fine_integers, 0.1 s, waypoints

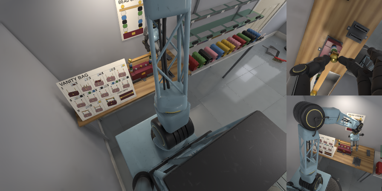R 597 -233 229, 0 -1 -100, -92 -39 1, 21, tips 0 -24 176, 30 95 176, 0 21 178, -30 94 176. Camera -1 170 798, 44 -25 -86, -49 -87 0
59740,-23314,22871,26165,-17253,8,2109,0,-2368,17555,3034,9502,17587,0,2071,17797,-3034,9439,17650

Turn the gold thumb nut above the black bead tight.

59689,-23353,22880,28194,-13691,22,3184,0,-2968,17555,3034,11002,16787,0,2671,17797,-3034,11039,16750
